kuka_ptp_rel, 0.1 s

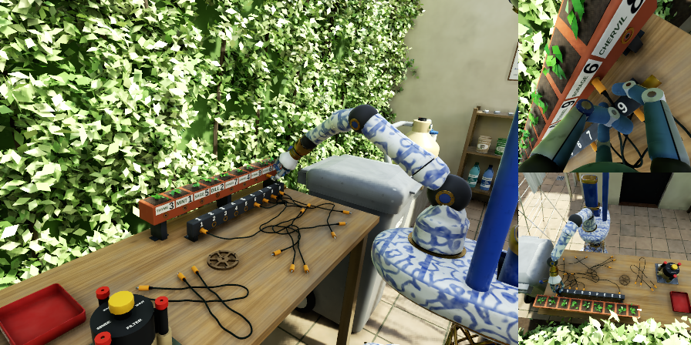R joints 2 53 -25 73 68 32 111, 773 -147 109, 65 5 -76, -76 -7 -65, 32, tips 0 29 102, 18 10 144, -20 9 143. Torso joints 485. Base. Camera -19 1038 602, 56 -76 -32, -79 -61 4

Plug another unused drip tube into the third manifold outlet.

GRIP(24.5)
SET_middle({middle_x 1.4, middle_y -1.0, middle_z 0.4})
